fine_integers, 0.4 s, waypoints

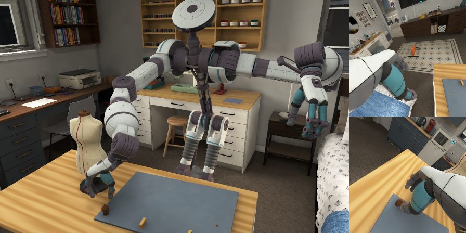R 865 73 114, 0 1 -100, 35 -94 -1, 52, tips 21 22 153, 34 94 155, 9 95 154. L 503 689 431, 17 -17 -97, -73 -69 -1, 76, tips 21 -10 154, 30 -106 155, 6 -106 155. Camera 1344 821 754, -74 -57 -35, -60 80 -2
86505,7257,11350,-30833,-5591,-44,5242,2122,2164,15331,3381,9435,15482,889,9457,15437,50330,68871,43060,27869,-12003,3355,7577,2110,-969,15361,2973,-10586,15480,558,-10586,15507

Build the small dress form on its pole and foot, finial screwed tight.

86338,7440,7600,-30950,-5439,-134,5251,2130,2258,15331,3378,9365,15482,883,9405,15502,50287,68827,43027,27864,-12004,3352,7621,2119,-987,15361,2986,-10573,15480,561,-10606,15510
